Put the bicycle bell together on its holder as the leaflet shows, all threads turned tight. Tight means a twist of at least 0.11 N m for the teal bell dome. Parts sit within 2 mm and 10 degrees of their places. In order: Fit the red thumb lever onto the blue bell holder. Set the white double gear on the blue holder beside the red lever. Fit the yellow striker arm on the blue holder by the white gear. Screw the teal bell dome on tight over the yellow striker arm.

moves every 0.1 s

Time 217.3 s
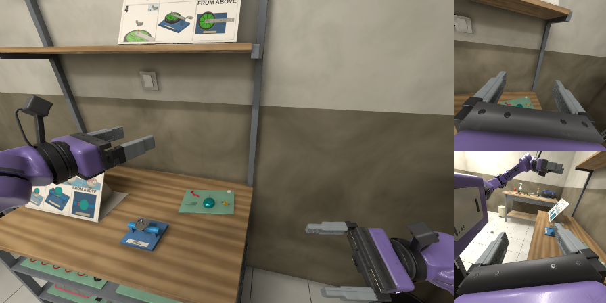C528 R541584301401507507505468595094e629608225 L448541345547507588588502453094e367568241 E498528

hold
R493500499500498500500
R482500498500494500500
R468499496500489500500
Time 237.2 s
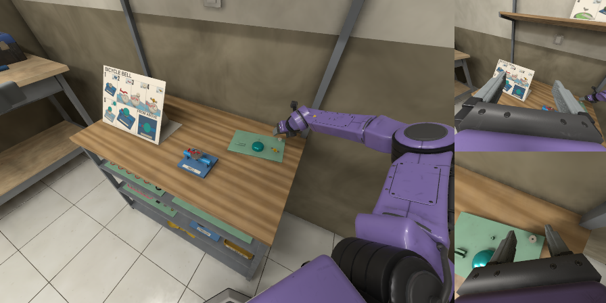C546 R564641419492580559599500514059e600566315 L404533316507507600600502493094e374561188 E475546

hold
R500500500
hold
hold
R500509500500500500483
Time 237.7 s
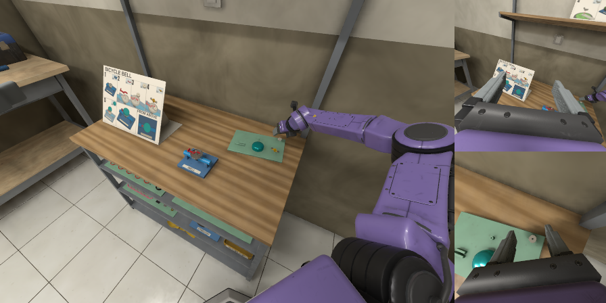C546 R564641419492580559599500514058e600566315 L404533316507507600600502493094e374561188 E475546

R500517501500500500479
R501522501
R500519501
R500512500
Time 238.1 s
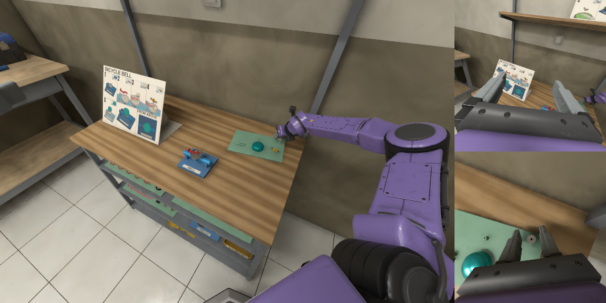C546 R564648419492580559599500514038e598567317 L404533316507507600600502493094e374561188 E475546

hold
hold
hold
hold
R500500500500500500475
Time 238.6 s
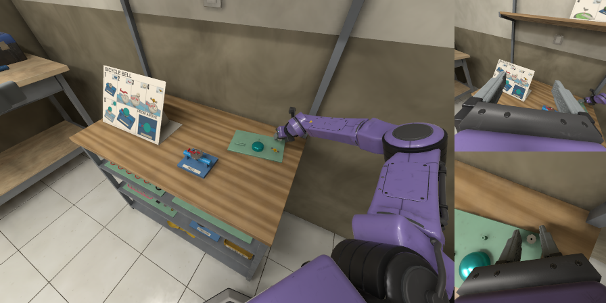C546 R564648419492580559599500514038e598567317 L404533316507507600600502493094e374561188 E475546

hold
hold
hold
R500498500
R500489500500500500494
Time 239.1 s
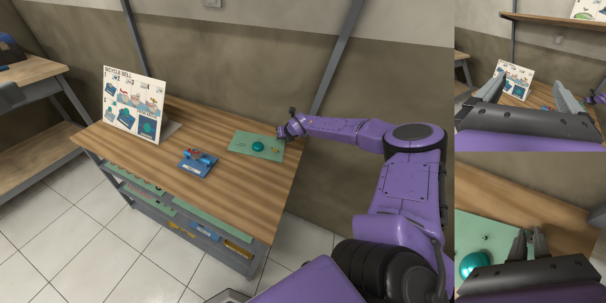C546 R564648419492580559599500514018e598567317 L404533316507507600600502493094e374561188 E475546

R498478499500499500500
R485467494500497500500
R469464487500494500500
R452469481500490500500
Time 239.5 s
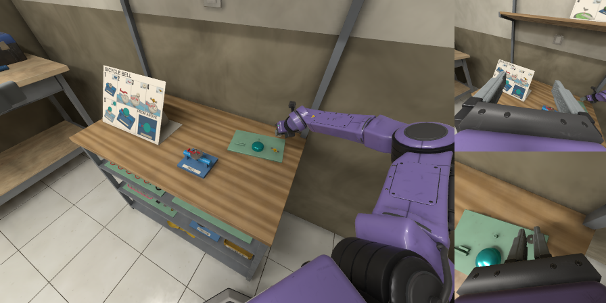C546 R560639418490580559599500517018e600565315 L404533316507507600600502493094e373561188 E475546

R442479477500488500500
R436486475500487500500
R435489474500487500500
R435489474500486501500
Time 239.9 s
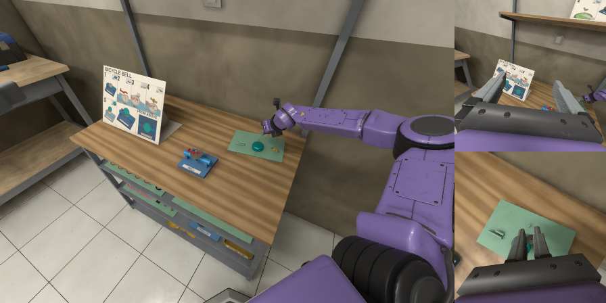C546 R542633411483580558596499529018e598561315 L404533316507507600600502493094e374561188 E475546

R435489473499486501500
R435489473499486501500
R435489473500486500500
R435490473500486500500
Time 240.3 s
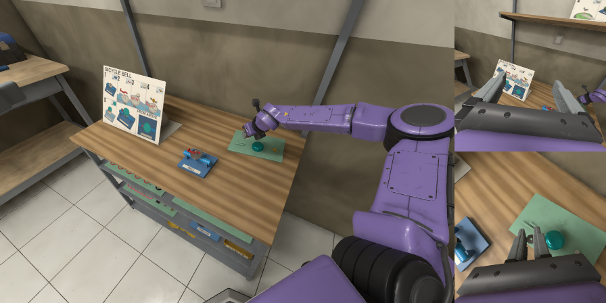C546 R517629400472580553589500546018e592557319 L404533316507507600600502493094e374561188 E475546

R435489473500486500500
R435489473500487500500
R435489473500487500500
R435489473500487501500
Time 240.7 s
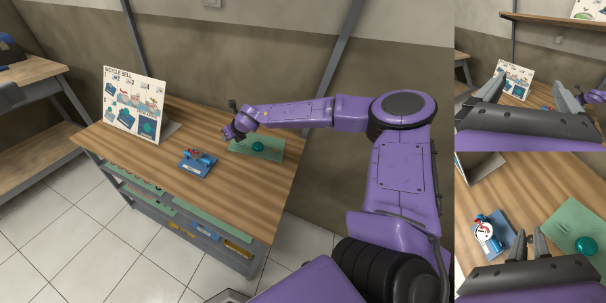C546 R497626392466580549581499558018e581552323 L404533316507507600600502493094e374561188 E475546

R436489474500486501500
R439493474500486501500
R444499476500487500500
R460509483
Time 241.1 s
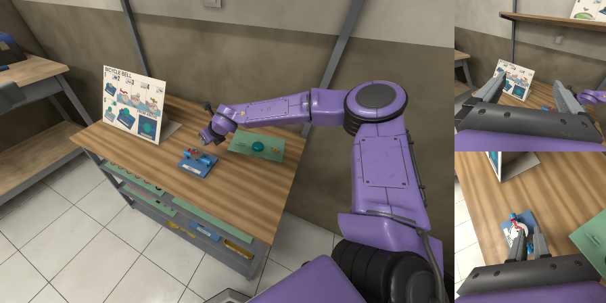C546 R473623382457580542570500572018e569550326 L404533316507507600600502493094e374561188 E475546

R477517490500495500500
R492515497
R498508499500499501500
hold
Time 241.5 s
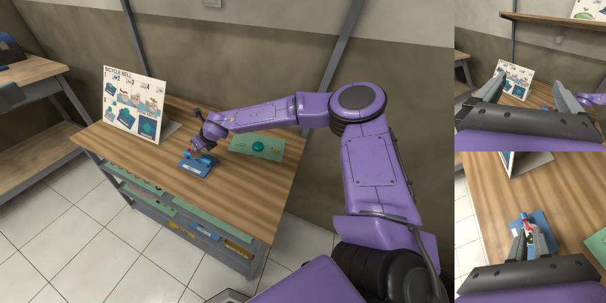C546 R467627379455580540566500575018e564552328 L404533316507507600600502493094e374561188 E475546

hold
hold
R500500500
R500502500
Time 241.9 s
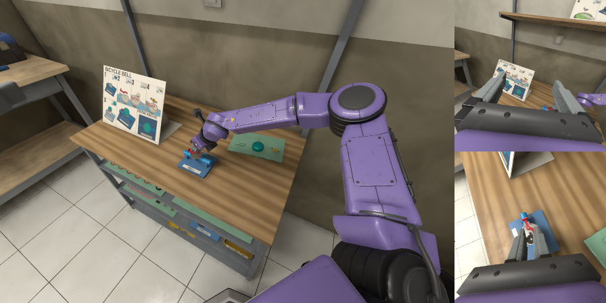C546 R467627379455580540567500575018e564552328 L404533316507507600600502493094e374561188 E475546

R501505500
R501507500
R500507500
R500507500
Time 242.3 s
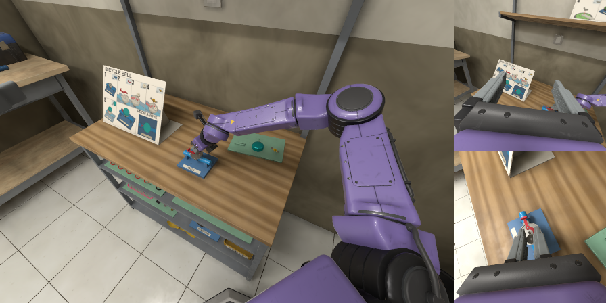C546 R467630379455580540567500575018e564553328 L404533316507507600600502493094e374561188 E475546

R500507500
R501507500
R501507500
R500506500
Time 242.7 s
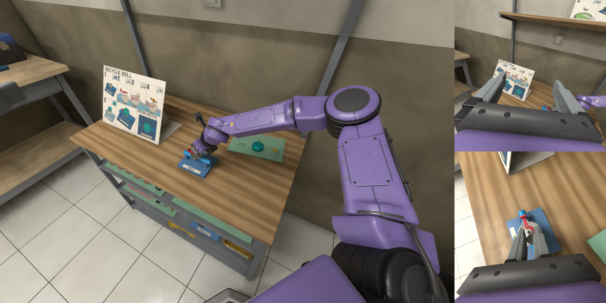C546 R467632379455580540567500575018e563554329 L404533316507507600600502493094e374561188 E475546

R500505500
R500504500
R500504500
R500504500
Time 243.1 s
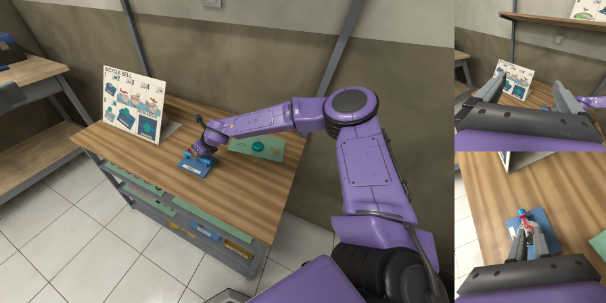C546 R467634379455580540567500575018e563554329 L404533316507507600600502493094e374561188 E475546

R500503500
R500504500
R500503500
hold
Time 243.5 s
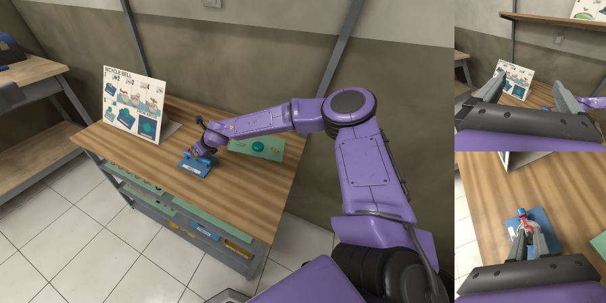C546 R467635379455580540567500575018e563555329 L404533316507507600600502493094e374561188 E475546

hold
hold
R500500500500500500510
R500500500500500500507
hold
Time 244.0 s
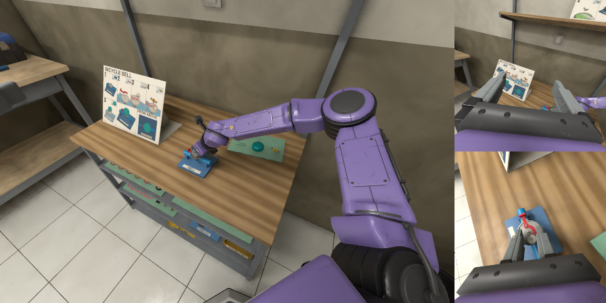C546 R467635379455580540567500575028e563555329 L404533316507507600600502493094e374561188 E475546

hold
hold
hold
R500485499
R503471500500500500503
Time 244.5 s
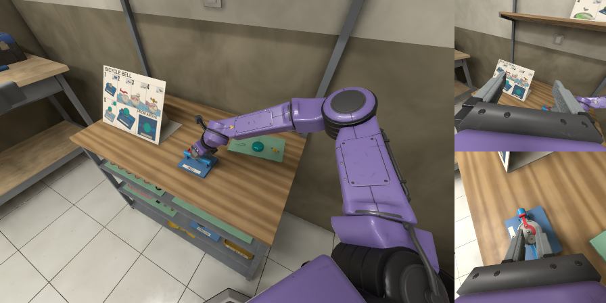C546 R467633379455580540567500575025e563555329 L404533316507507600600502493094e374561188 E475546

R517464504
R535470507500500500505
R551484511
R561497513499501500504
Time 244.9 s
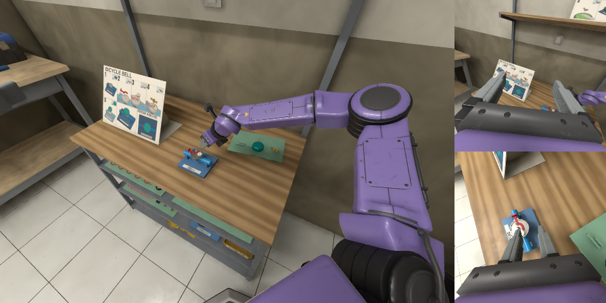C546 R477623381455580540567500575033e573551326 L404533316507507600600502493094e374561188 E475546

R565506514499501499500
R566509514499501499504
R565508513
R566509514500501499505
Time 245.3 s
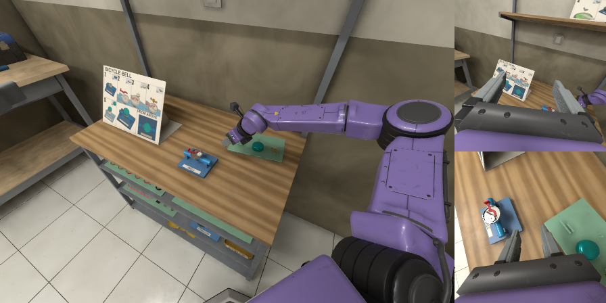C546 R502626387456580540567500574046e590556320 L404533316507507600600502493094e374561188 E475546

R566508514
R566509514499501499504
R566508514
R565508514499501500504
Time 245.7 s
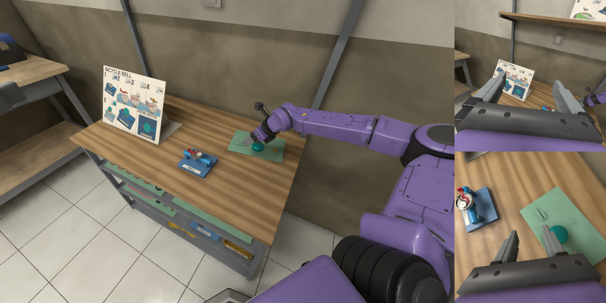C546 R521628391457581540568500573050e603564311 L404533316507507600600502493094e374561188 E475546

R565510514
R563512513500501500503
R557517512
R547521510
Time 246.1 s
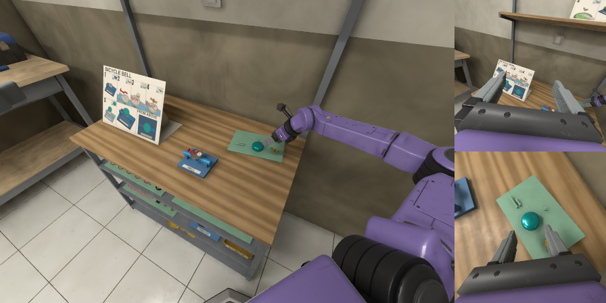C546 R543632396457581540569501573057e611572304 L404533316507507600600502493094e374561188 E475546

R533524507
R520523504500500499500
R510516502
hold
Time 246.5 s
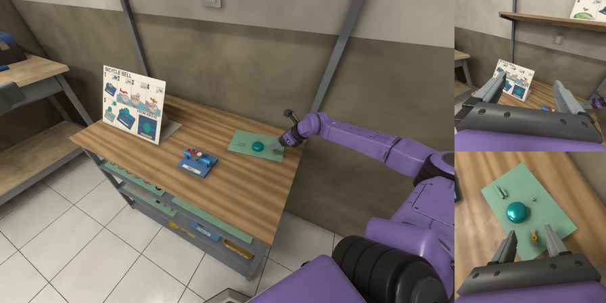C546 R553640398457581540568500573057e612574303 L404533316507507600600502493094e374561188 E475546

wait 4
R499500500
hold
R499500500
hold
hold
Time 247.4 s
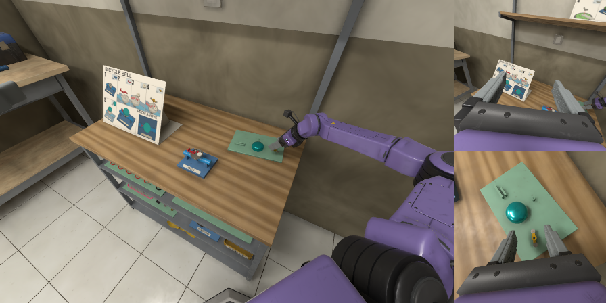C546 R552640398457581540569500573057e612574303 L404533316507507600600502493094e374561188 E475546

R500508502500500500480
R501516504500499500475
R501522504
R501520502
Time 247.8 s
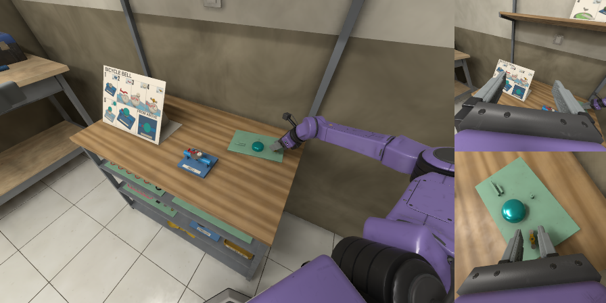C546 R552645399457581540568500573032e610573305 L404533316507507600600502493094e374561188 E475546

R500513500
hold
hold
hold
hold
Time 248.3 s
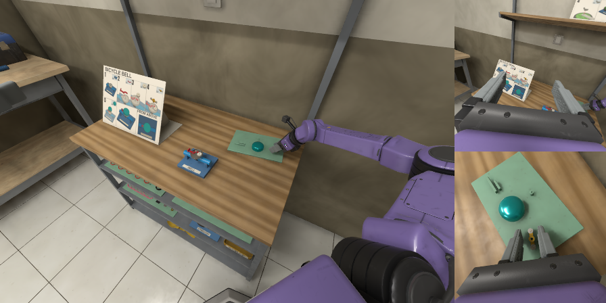C546 R553648399457581540568500573032e610573306 L404533316507507600600502493094e374561188 E475546

R500500501500500500487
hold
R501500501
hold
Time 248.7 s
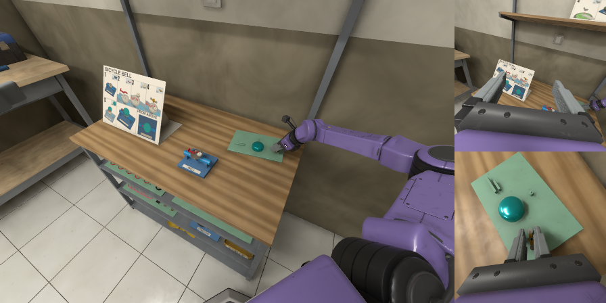C546 R553648399457581540568500573019e610573306 L404533316507507600600502493094e374561188 E475546

hold
hold
R500500500500500500489
hold
hold
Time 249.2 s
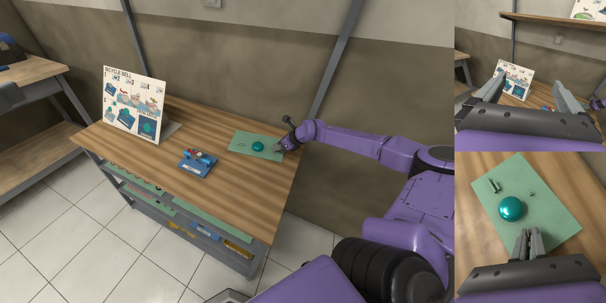C546 R553648399457581540568500573010e609573306 L404533316507507600600502493094e374561188 E475546

hold
R500498499
R500488499500500500496
R497477499
R484467497500499500500
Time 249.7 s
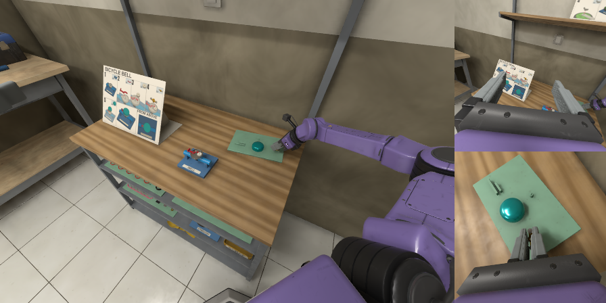C546 R553646399457581540568500573011e610573305 L404533316507507600600502493094e374561188 E475546

R467465493500497500500
R450471490500496500500
R439479488500495500500
R434485487500494500500
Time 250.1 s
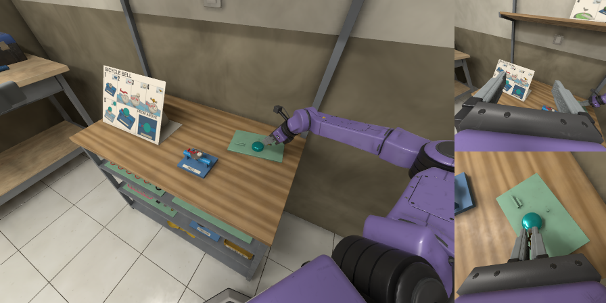C546 R539634396456581538565500576011e608569307 L404533316507507600600502493094e374561188 E475546

R433487486500494500500
R433487486500494500500
R433488486500495500500
R433488486500495501500
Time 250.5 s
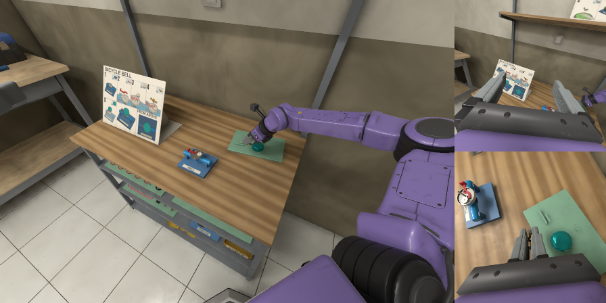C546 R515630391453581535560500580011e598561315 L404533316507507600600502493094e374561188 E475546

R433487486500495501500
R434487486500494501500
R434487486500494500500
R433487486500494500500
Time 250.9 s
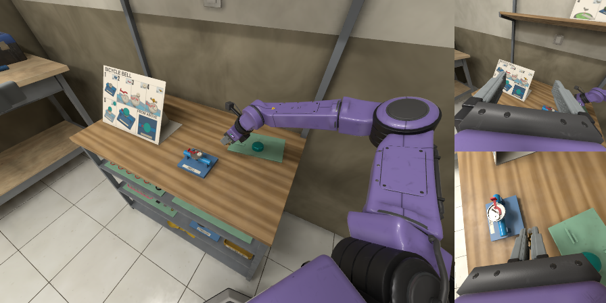C546 R492626386451581532555500584011e584555323 L404533316507507600600502493094e374561188 E475546

R433487487500495500500e451486515
R436491487500495501500e452489512
R442496488500495501500
R458506491
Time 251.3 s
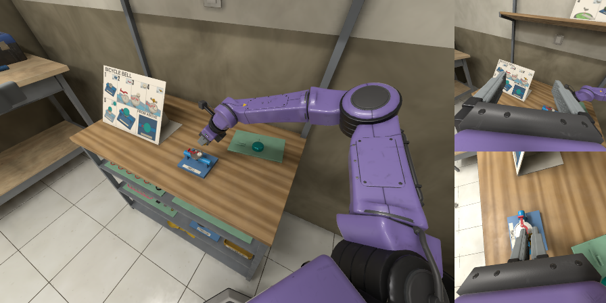C546 R470623382449581528549500587011e568551327 L404534316507507600600502493094e374561188 E475546

R475514495
R490513499501499500500
hold
hold
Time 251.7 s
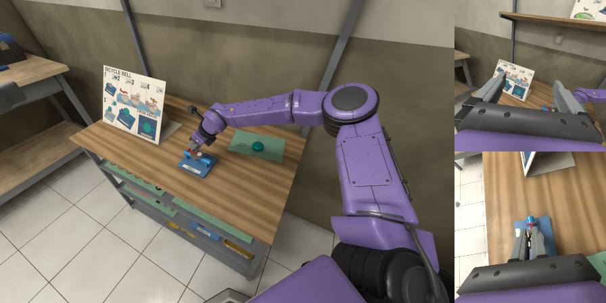C546 R463626380448581528547500588011e561552329 L404533316507507600600502493094e374561188 E475546

R501500500
hold
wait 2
R501500500
R501500500
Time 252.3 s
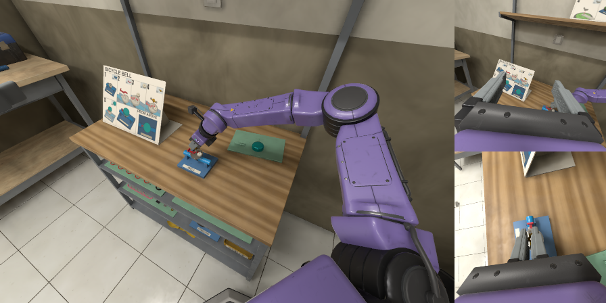C546 R464627380449581528547500588011e562552329 L404533316507507600600502493094e374561188 E475546

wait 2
R500501500
R501503500
R501505500
R501505500
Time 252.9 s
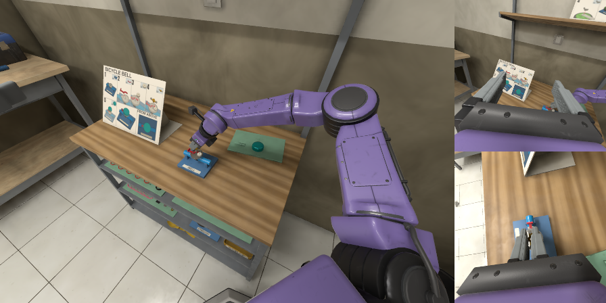C546 R464627380449581528547500588011e562553329 L404533316507507600600502493094e374561188 E475546

R500504500
R500503500
R500503500
R500504500
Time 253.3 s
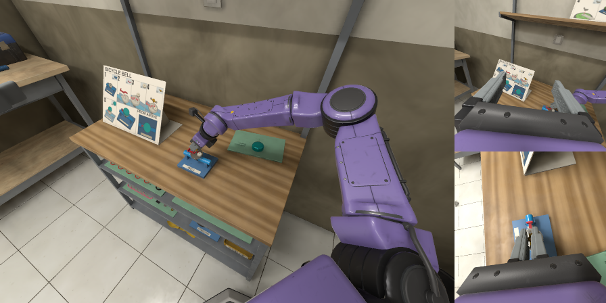C546 R464629380448581528547500588011e562553329 L404533316507507600600502493094e374561188 E475546

R500505500
R500506500
R500506500
R501507500
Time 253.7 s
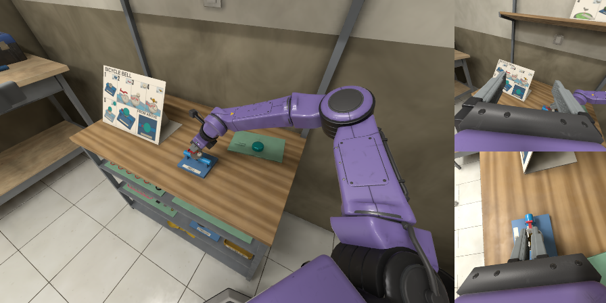C546 R464630380449581528547500588011e561554329 L404533316507507600600502493094e374561188 E475546

R501507500
R501507500
R500506500
R500505500
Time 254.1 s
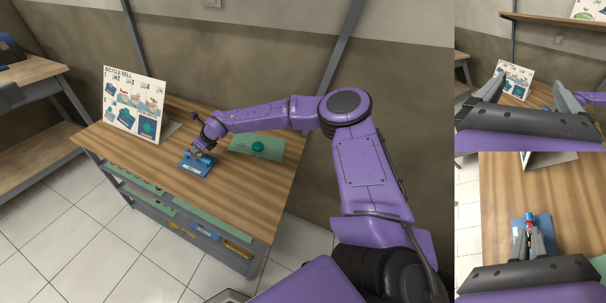C546 R464633380448581528547500588011e561555330 L404533316507507600600502493094e374561188 E475546

R500504500
hold
hold
hold
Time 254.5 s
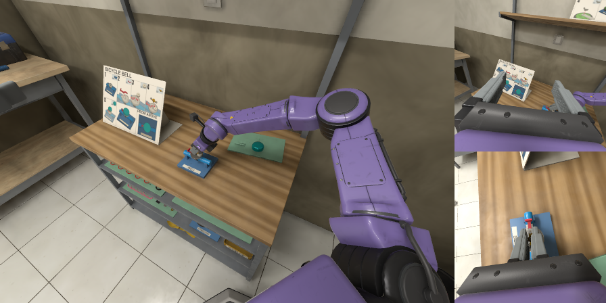C546 R464634380449581528547500588011e560556330 L404533316507507600600502493094e374561188 E475546

R501500500500500500510
R501500500500500500508
hold
hold
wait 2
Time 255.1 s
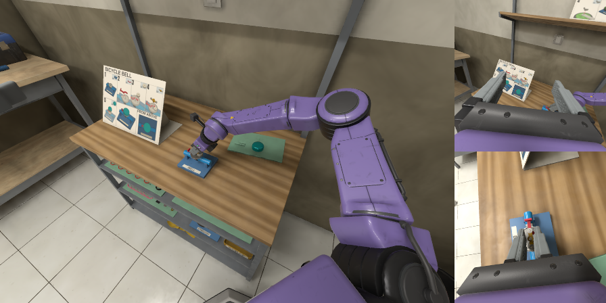C546 R464634380449581528547500588019e561556330 L404533316507507600600502493094e374561188 E475546

R500484500
R502470501500499500507
R512465504500495497500
R524475506500489493513
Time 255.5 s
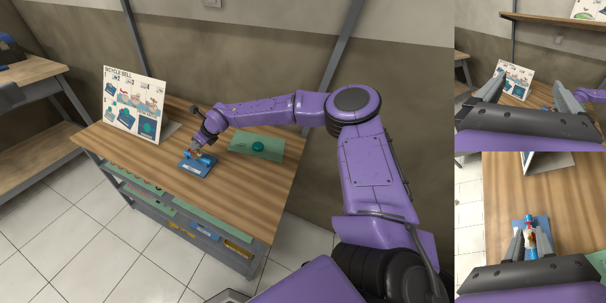C546 R466625381449582527545499589034e563553329 L404533316507507600600502493094e374561188 E475546

R536489510500484490500
R543500513500481488508
R546507514499480487500
R547509514500480487509
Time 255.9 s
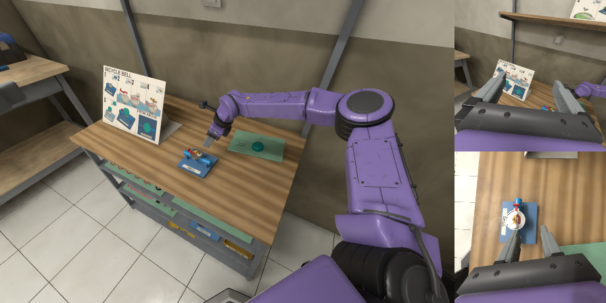C546 R480625385456588516524494597051e569555328 L404533316507507600600502493094e374561188 E475546

R547508514500480487500
R548508514500480487508
R548508514500480486500
R548508515500480486509
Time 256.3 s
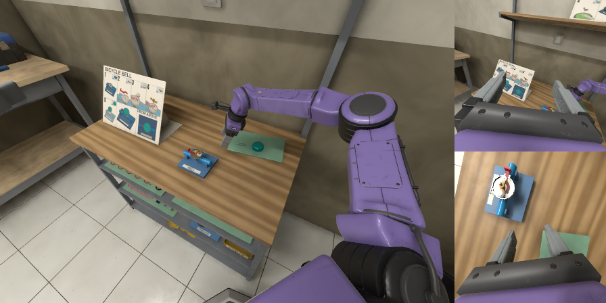C546 R495627390466594508502492600059e572557328 L404533316507507600600502493094e374561188 E475546

R548508515500480486500
R548508515500480486508
R549508515500480486500
R550508516501480487508
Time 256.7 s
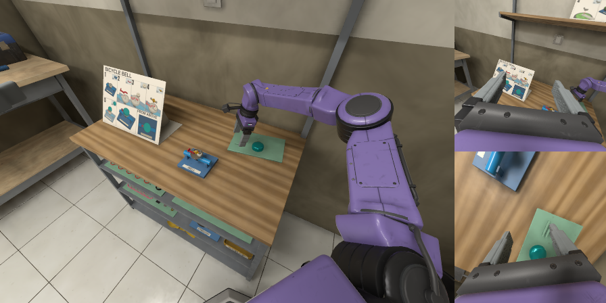C546 R513630396482598502474494596084e571557328 L404533316507507600600502493094e374561188 E475546

R551510517501480487500
R550513517501480487505
R543516515500483488500
R535519512500486490500
